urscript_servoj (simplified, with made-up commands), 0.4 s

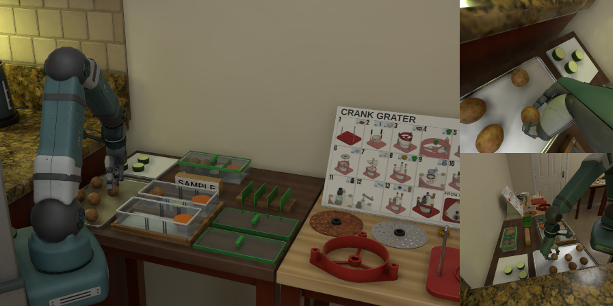R joints -57 21 111 39 3, 295 387 31, -28 -36 -89, 53 72 -46, 18, tips 15 23 124, 15 69 126, 7 44 68. Torso joints 487. Base. Camera -136 -1217 797, 43 82 -38, 89 -46 -1
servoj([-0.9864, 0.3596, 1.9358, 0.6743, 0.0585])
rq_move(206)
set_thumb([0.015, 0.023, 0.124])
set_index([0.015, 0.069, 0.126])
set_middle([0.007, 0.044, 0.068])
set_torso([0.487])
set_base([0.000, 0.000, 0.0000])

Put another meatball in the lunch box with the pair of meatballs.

servoj([-0.9836, 0.3095, 1.9107, 0.7493, 0.0602])
rq_move(246)
set_thumb([0.015, 0.029, 0.123])
set_index([0.015, 0.063, 0.124])
set_middle([0.007, 0.044, 0.066])
